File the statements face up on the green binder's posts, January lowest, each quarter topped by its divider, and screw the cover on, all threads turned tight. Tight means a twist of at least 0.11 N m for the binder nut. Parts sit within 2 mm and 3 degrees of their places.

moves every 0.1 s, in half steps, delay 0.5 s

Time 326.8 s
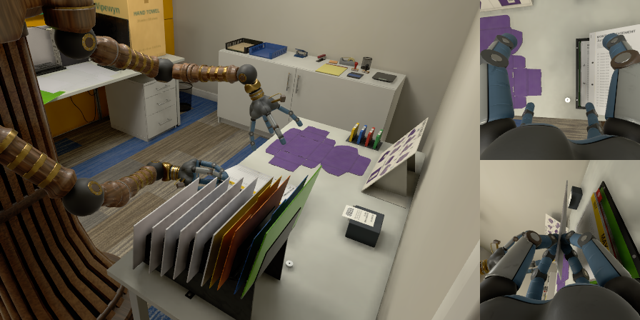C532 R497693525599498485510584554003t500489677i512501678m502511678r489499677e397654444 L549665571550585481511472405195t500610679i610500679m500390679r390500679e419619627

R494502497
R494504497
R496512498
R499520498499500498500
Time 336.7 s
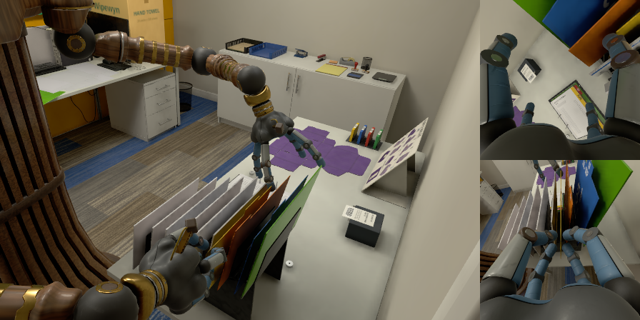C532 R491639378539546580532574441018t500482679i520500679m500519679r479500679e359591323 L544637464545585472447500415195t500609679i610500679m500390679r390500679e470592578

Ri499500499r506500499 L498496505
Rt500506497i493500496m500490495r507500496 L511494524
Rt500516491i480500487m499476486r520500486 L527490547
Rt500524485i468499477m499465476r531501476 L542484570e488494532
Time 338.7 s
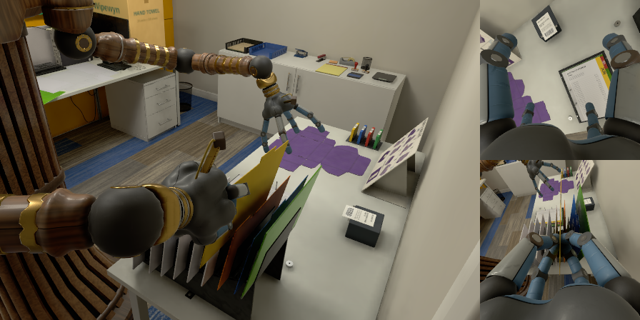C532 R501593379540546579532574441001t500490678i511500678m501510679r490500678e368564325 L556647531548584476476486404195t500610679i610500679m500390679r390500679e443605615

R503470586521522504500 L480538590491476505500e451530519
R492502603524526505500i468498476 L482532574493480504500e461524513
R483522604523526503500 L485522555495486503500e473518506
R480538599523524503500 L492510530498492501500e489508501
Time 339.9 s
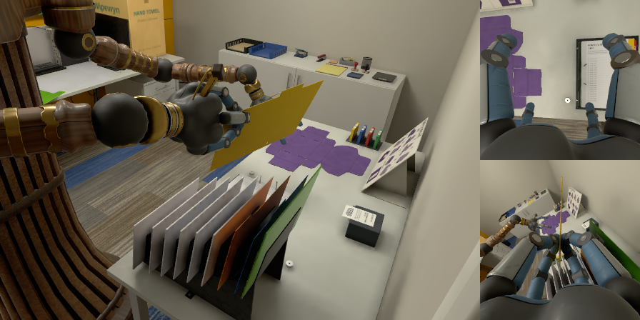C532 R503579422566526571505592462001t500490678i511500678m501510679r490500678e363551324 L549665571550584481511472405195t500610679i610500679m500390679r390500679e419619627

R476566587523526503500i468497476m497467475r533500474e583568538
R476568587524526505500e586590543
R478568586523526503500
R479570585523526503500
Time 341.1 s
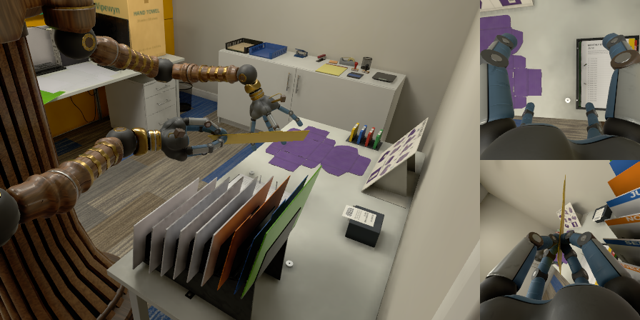C532 R492623479595505530489598517001t500490678i511500678m501510678r490500678e405602357 L549665571550584481511472405195t500610679i610500679m500390679r390500679e419619627

R493584568523524501500e491582627
R495588565523524501500e484572626
R498590561522522499500t501525483i468496476m496467476
R499592556514514497500
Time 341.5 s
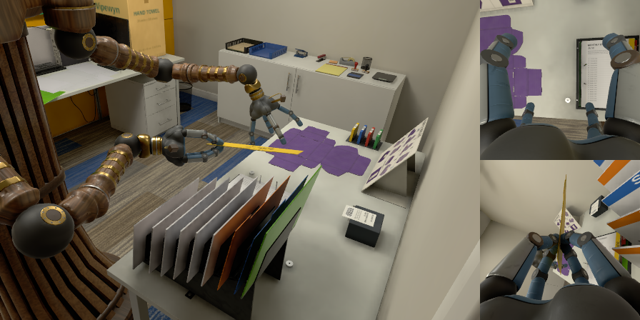C532 R490640495599502512493593537001t500490678i511500678m501510678r490500678e407631384 L549665571550584481511472405195t500610679i610500679m500390679r390500679e419619627

R503594549507506496500
R510596542
R514596536501500497500
R515580526e496504558
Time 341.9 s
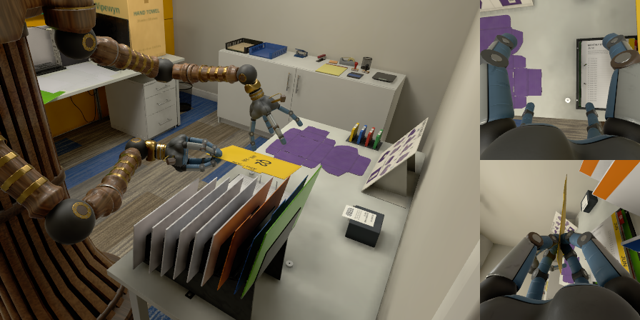C532 R489660510600503495501585553001t500490678i511500678m501510679r490500678e404647411 L549665571550584481511472405195t500610679i610500679m500390679r390500679e419619627

R513560518499498498500
R508528507
R500508500
hold
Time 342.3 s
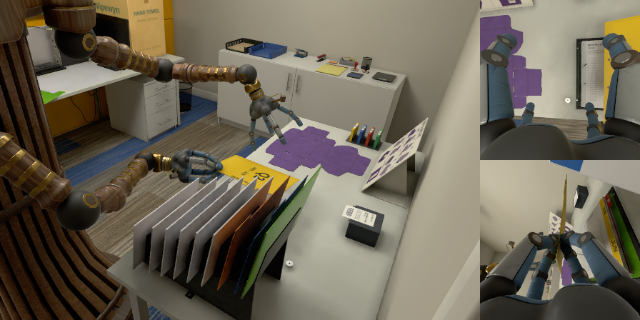C532 R491682519600500491505583555001t500490678i511500678m501510679r490500678e400653427 L549665571550584481511472405195t500610679i610500679m500390679r390500679e419619627

hold
hold
hold
R499496498
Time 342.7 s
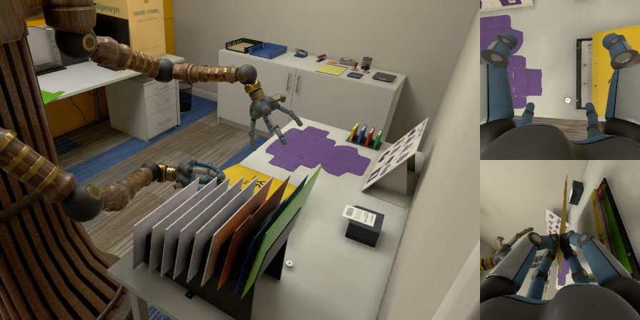C532 R492690522600499491505584555001t500490678i511500678m501510679r490499678e399654433 L549665571550584481511472405195t500610679i610500679m500390679r390500679e419619627

R498496497t501525482i468495476m495468476 L496496498
hold
hold
hold
R509512516
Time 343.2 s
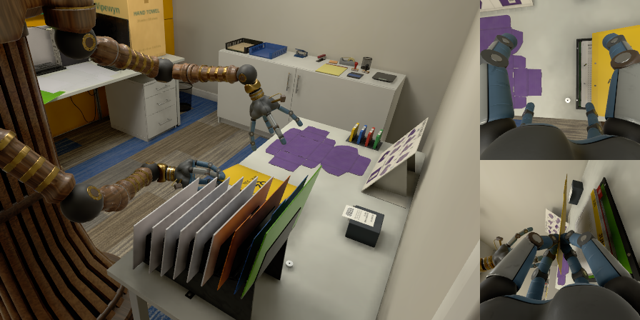C532 R492690522600500492505584555001t500490678i511500678m501510679r490499678e399653433 L549665571550584481511472405195t500610679i610500679m500390679r390500679e419619627

R520524530
R517526530 L497498499
R509524520
R500518509500500500500
R495510498
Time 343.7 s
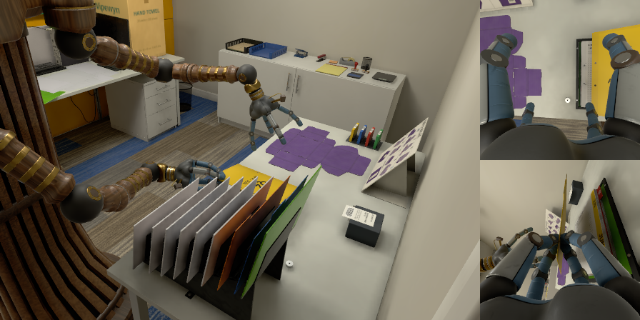C532 R493690522600500492505584555001t500490678i511500678m501510678r490499678e399653434 L549664571550584481511472405195t500610679i610500679m500390679r390500679e419619627

R494504494
R494502494
R495506496
R496514498
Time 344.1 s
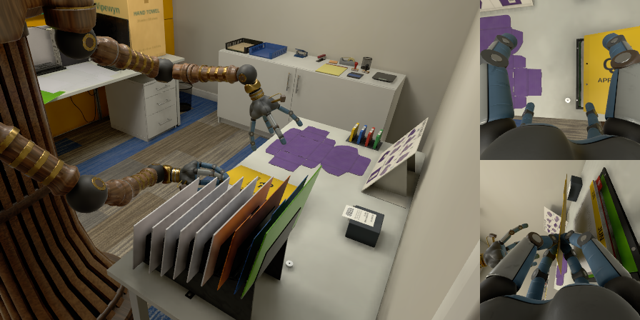C532 R496696528600499491505584555001t500490678i511500678m501510678r490499678e399653443 L549665571550584481511472405195t500610679i610500679m500390679r390500679e419619627

R496522498t501525482i468494476m495469477r534501473
R497526499
R497518499t501525482
Rt501525482
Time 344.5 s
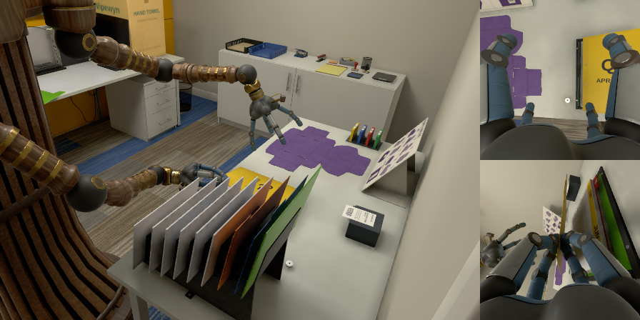C532 R496698527600500492505584555001t500490678i511500678m501510678r490499678e398653443 L549664570550584481511472405195t500610679i610500679m500390679r390500679e419619627

Rt501525482
Rt501525482
Rt501525482
Rt501525482
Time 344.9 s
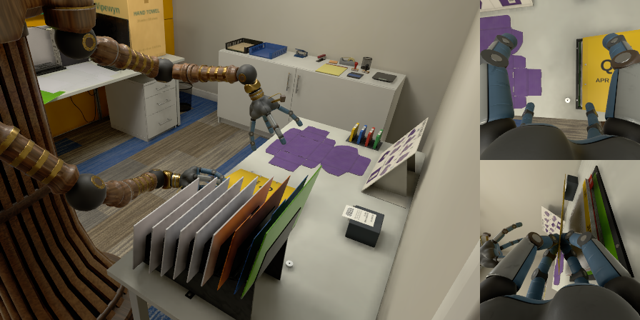C532 R496703527600499492505584555001t500490678i511500678m501510678r490499678e397654446 L549664570550584481511472405195t500610679i610500679m500390679r390500679e419619627

Rt501525482
R495498498t501525482
Rt501525482m494469478
Rt501525483
R496496498t501525483
Rt501525482
R496498498t501513492i483496490m497483490r519501488 L500490484502504499500
Rt500501500i499500500m500499500r501500500 L503480461503510498500
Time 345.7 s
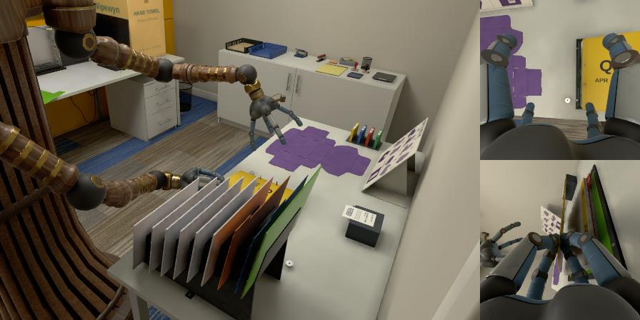C532 R496704527600500492505584555001t500490678i511500678m500510679r490499678e396654446 L549665571550584481511472405195t500610679i610500679m500390679r390500679e419619627

R493500499502498508500t500499500i501500500m500501500r499500500 L510468437507518496500e540476486
R490502503505494520500t500499499i501500499m500501499r499500499 L514458416511524496500e555464480
R489504504506492531500t500499499i501499499m500501499r499501499 L516452403511528496500e563462473
R485504506507490533500t500498499i502499499m500502499r499501499 L515452402511528496500e565464468
R486502508507490533500t500492500i508499500m500508500r492501500 L516452403510528494500e564462466
R486504508508490535500t500490500i512499499m499511500r488501499 L517452405510528494500e563460462
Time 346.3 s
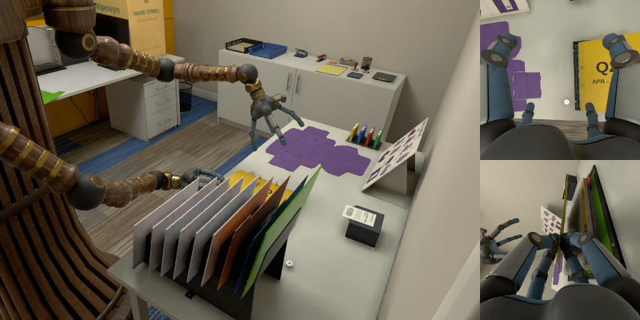C532 R495704527600502492502583555005t500488680i513501679m501512680r487499679e397654444 L550661563550584480503475403195t500610679i610500679m500390679r390500679e424616625

R488504507508490535500i512499500m499509500r490501500 L517452405510528494500e563458457
R490504506507488533500r495500501 L516452403510528494500e562460451
R475500493505490525500i505499500r499500501 L515454402510528494500e560460448
R450498469502496512500i502499500 L514454400511528496500e560460440
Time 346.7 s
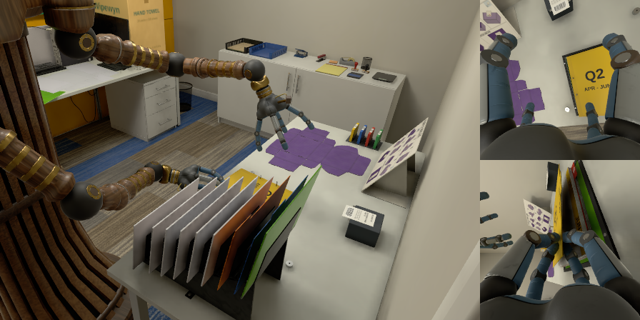C532 R493706529597526499479578559011t500484678i517501678m501515679r485499678e397655434 L554651541548584477482484403195t500610679i610500679m500390679r390500679e437608619

R442482462498498501500i499499500r501500500 L506462400509524495500e555468439
R458450471496494493500i495500501 L487474397507520496500e543478446
R476422486491490489500i494501500 L470494402505514497500e532494452
R492402498489486485500i495501500e533468470 L456514410e522510458
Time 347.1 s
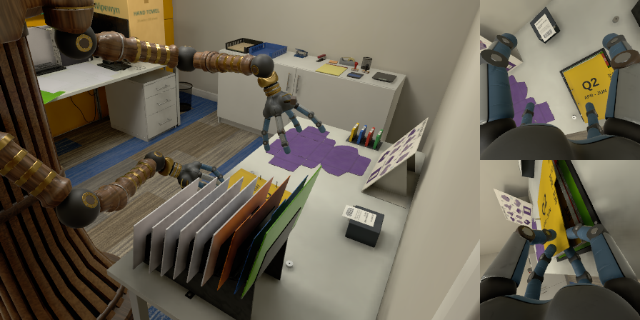C532 R489708530588548508457568560028t500476679i529500678m500524679r475500679e398655426 L559642520546585474461493408195t500610679i610500679m500390679r390500679e451598609

R497394499487484485500 L454520423e515518466
R498390492486482483500 L460514438e513514470
R497390483485480481500 L465506451e511508475
R496392477485480481500 L468500456e510504478
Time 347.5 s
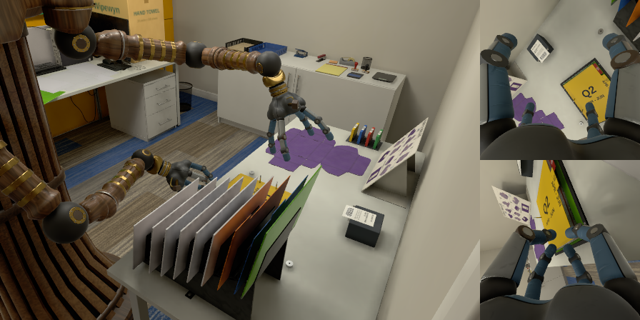C532 R480699524588546511456571556028t500476679i526500679m500524679r476500679e395656415 L557637498544585472447500415195t500610679i610500679m500390679r390500679e461592598

R496396468483480482500 L471498457e511504475
R495398459482478480500 L472498458e511504475
R496400449483478482500 L471498457e511504475
R497404442483480482500 L471498457e512502473
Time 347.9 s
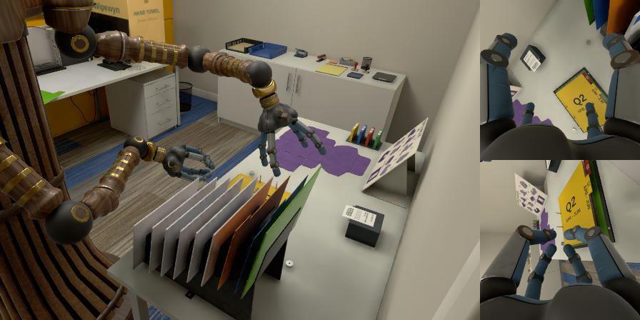C532 R480675523591536520459581542028t500476679i524500679m500524679r476500679e403647406 L549640484544585472447500415195t500610679i610500679m500390679r390500679e464594592

R496408436483480482500 L472496458e512500473
R495416430484480484500 L473498460e512500473
R497420421484480484500 L478498469
R496426415484480484500
